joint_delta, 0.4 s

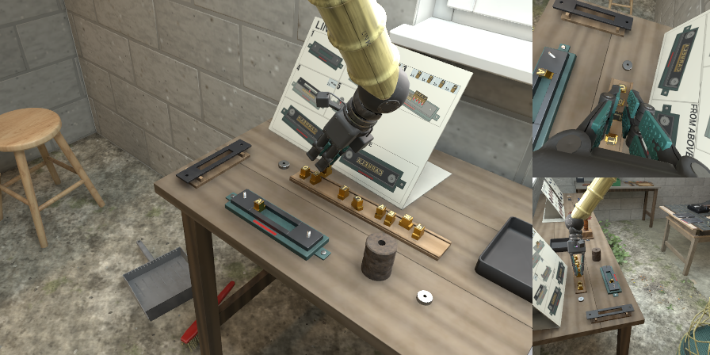R joints 113 21 2 75 28 -47 -123, 863 -334 846, 5 50 -86, 99 -12 -1, 15. Torso joints 704. Base. Camera 150 -764 1416, 62 50 -61, 63 -77 0

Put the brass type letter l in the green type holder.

R553507496616636681633485 T501 B500500500
